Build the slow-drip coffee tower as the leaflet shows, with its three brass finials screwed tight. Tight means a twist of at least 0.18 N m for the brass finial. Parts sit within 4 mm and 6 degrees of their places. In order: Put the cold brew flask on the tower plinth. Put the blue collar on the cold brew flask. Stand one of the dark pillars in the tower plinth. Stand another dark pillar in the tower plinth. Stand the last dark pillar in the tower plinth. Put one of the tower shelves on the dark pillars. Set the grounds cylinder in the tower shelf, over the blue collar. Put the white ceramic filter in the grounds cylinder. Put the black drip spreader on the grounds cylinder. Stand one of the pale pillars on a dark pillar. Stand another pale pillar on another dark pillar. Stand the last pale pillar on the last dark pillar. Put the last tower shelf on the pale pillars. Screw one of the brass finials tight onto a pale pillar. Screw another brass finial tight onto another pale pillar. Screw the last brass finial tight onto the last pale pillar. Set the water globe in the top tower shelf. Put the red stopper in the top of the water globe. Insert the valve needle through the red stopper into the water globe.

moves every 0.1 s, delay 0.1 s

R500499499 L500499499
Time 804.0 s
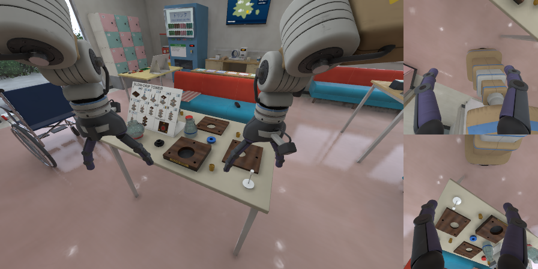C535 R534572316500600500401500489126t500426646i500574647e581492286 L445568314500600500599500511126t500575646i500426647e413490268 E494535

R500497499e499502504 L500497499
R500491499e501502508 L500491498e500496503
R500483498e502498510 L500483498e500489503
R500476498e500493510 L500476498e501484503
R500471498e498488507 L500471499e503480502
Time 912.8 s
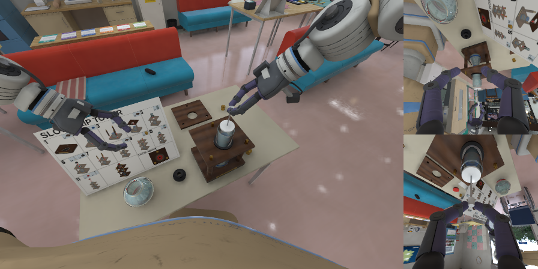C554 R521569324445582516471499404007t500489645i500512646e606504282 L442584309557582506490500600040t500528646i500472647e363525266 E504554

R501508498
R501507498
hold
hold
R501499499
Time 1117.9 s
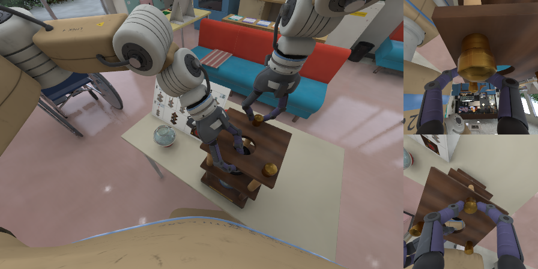C554 R540574320500600501599500483020t500481645i500518645e579487281 L521581291554577465554500584032t500523646i500474646e428526310 E504554

R500502498500556500500
R499503498500556499500e501508507
R499502498500555499500
R499502498499556500500
R499503499500556500500e501509506
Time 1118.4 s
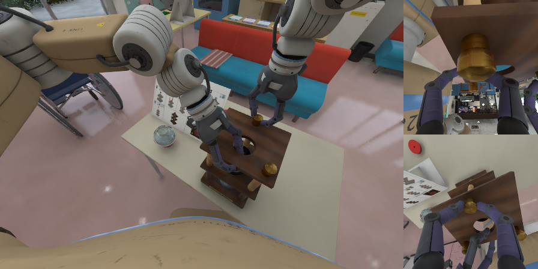C554 R540575319500600500541500409020t500481645i500518645e581490284 L521582291554577466554500584032t500523646i500474646e428526310 E504554

R499503499500556500500e499504503
R499502499500556500500e498502502
R499502499500555500500e499502502
R499503499500556500500
R499503499500556500500e499502502
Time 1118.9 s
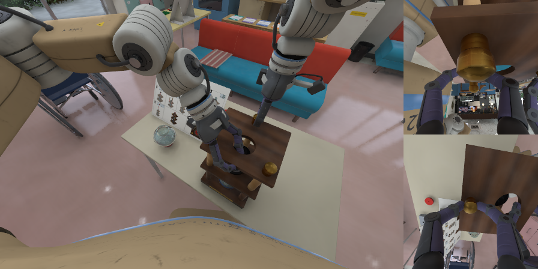C554 R540574319500600500447500415020t500481645i500518645e581492284 L521581291554577466554500584032t500523646i500474646e428526310 E504554

R500502499500557500500
R500503499500556500500e498501501
R500503500500555500500
R500502500500555500500e499503502
R500503500500556501500e499502502
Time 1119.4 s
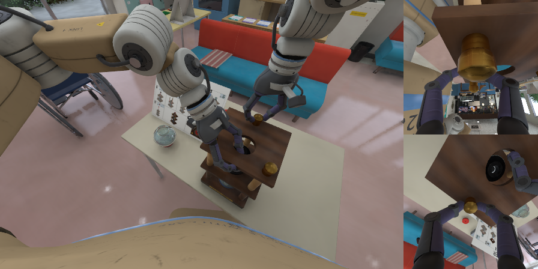C554 R540575319500600500400500498020t500481645i500518645e582492285 L521581291554577466554500584032t500524646i500475646e428526310 E504554

R500503500500556500500e499501501
R500502500500557500500e499502502
R500503500500557500500
R500501500500545501500e501505503
R501498499500524500500
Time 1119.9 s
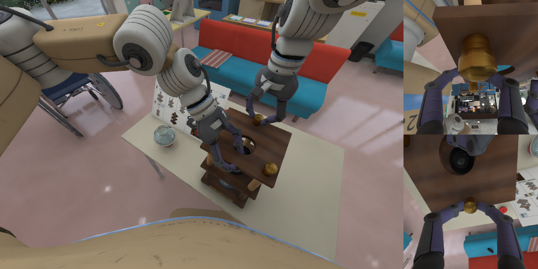C554 R540575319500600500442500582020t500481645i500518645e581492285 L521581291554577466554500584032t500524646i500475646e428526310 E504554

R501497499500507500500
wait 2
Rt500516494i500476490
Rt500506498i500492497
Rt500499500i500501500
Rt500497500i500503500
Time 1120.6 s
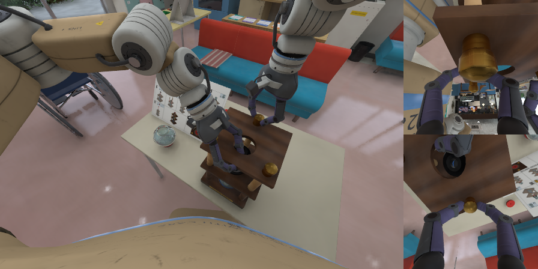C554 R540574319500600500452500588022t500479645i500518646e582492285 L521581290554577466554500584032t500524646i500475646e428526310 E504554

Rt500496500i500505500
Rt500494500i500508500
Rt500494500i500506500
Rt500498500
R499499498500496500500
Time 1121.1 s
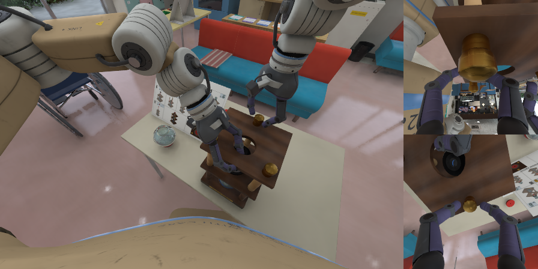C554 R540574319500600500452500588038t500472646i500526646e582492284 L521581290554577465554500584032t500524646i500475646e428526310 E504554

R499499498500477500500e496495498
R500499499500457500500
R500498499500446500500
R500499499500444500500
R499499499501442500500e493492494
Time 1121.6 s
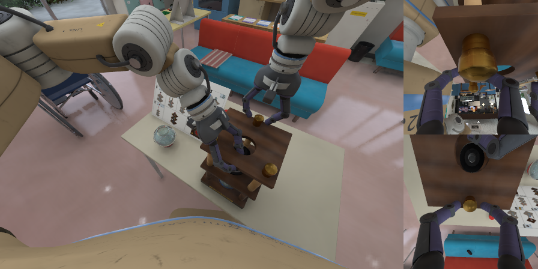C554 R540574319500600500410500545037t500473646i500527646e580490283 L521582290554577465554500584032t500524646i500475646e428526310 E504554

R499499498501443500500
R500498498500443500500
R500498499500443500500e492493494
R500499499500442500500
R500499499500444500500
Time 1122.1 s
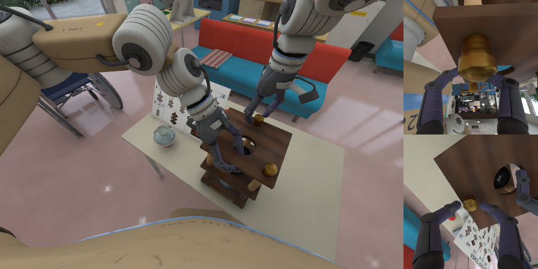C554 R540574319500600500416500446037t500473646i500527646e578485279 L521581290554577465554500584032t500524646i500475646e427526310 E504554

R500498499500444500500e496498499
R500499499500443500500e498500501
R500499499501443500500
R500499499501443500500e500502502
R499498498500444500500
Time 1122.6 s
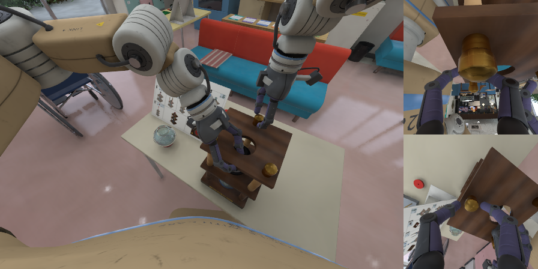C554 R540574319500600500502500400037t500473646i500527646e576483278 L521581290554577465554500584032t500524646i500475646e428526310 E504554

R500499498500443500500e499502503
R500499499500443500500
R500499499500443500500e500502502
R500499499501442500500e500503503
R500499499501443500500
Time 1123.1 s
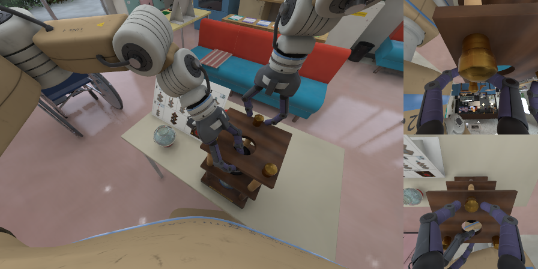C554 R540574319500600500586500448037t500473646i500527646e576483278 L521581290554577466554500584032t500524646i500475646e428526310 E504554

R500499498500442500500e499501501
R499498498500442500500
R500499499500442500500e501503503
R500498499500443500500
R500499499500443500500
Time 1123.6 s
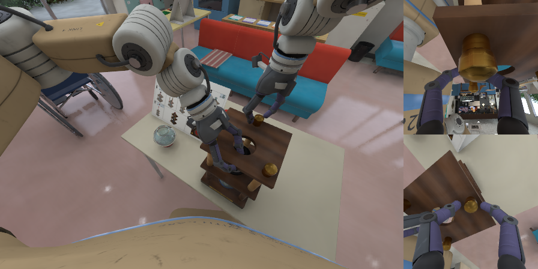C554 R540574319500600500589500546037t500473646i500527646e576483277 L521581290554577466554500584032t500524646i500475646e428526310 E504554

R500499499500446500500
R500499499500465500500
hold
hold
hold
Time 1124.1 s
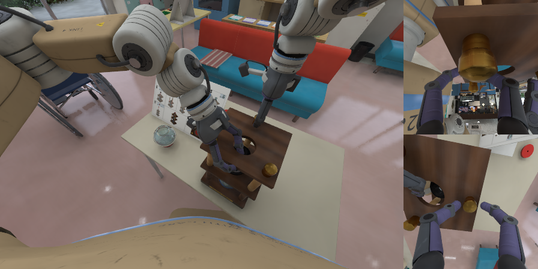C554 R540574320500600500545500589037t500473646i500527646e574481276 L521581290554577465554500584032t500524646i500475646e428526310 E504554

Rt500504501i500496501
hold
Rt500504500i500496500
Rt500506500i500494500
Rt500506500i500494500
Rt500500499i500495500
